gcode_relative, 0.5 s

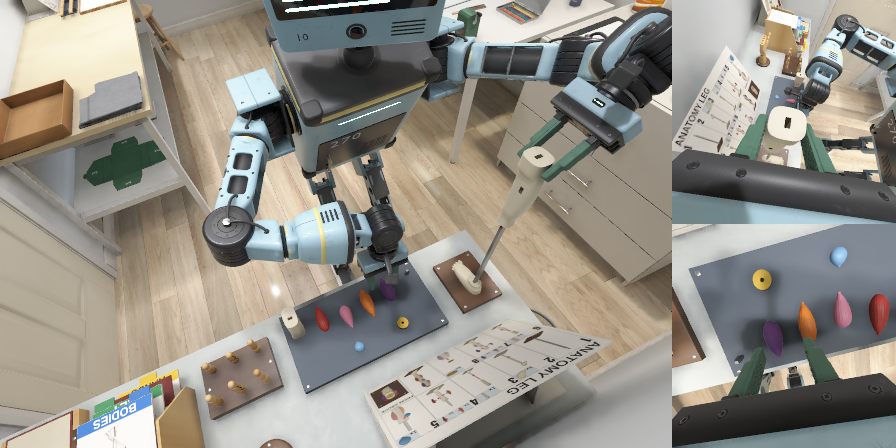R 470 -123 86, 11 -6 -99, -2 -100 6, 50. L 558 109 471, 0 -76 -65, -100 0 0, 44. Base. Camera 815 -303 907, -56 14 -82, 39 91 -11

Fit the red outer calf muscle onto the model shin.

T1 G91 G1 X1.1 Y-112.3 Z-17.4 A-1.6 B13.7 C-0.6 S50.2
T2 G91 G1 X0.0 Y0.5 Z-1.1 A-0.2 B0.4 C0.1 S33.9
